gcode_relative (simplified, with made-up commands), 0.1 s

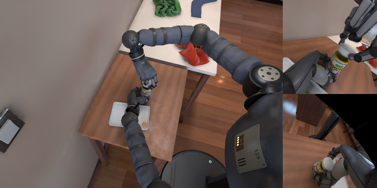R 466 -302 929, 0 1 -100, -81 58 1, 39, tips 15 18 124, 24 72 125, 6 72 125, -10 43 56, -22 41 51. L 471 -297 824, -55 -66 -51, -77 64 0, 40, tips 15 -18 124, 24 -73 125, 7 -73 125, -10 -43 56, -22 -42 51. Base. Camera 431 221 1628, 6 -54 -84, -98 -20 6

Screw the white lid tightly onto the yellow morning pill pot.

T1 G91 G1 X0.3 Y0.0 Z-0.4 A0.0 B0.0 C0.0 S23.6
T2 G91 G1 X0.0 Y0.0 Z0.0 A0.0 B0.0 C0.0 S24.9
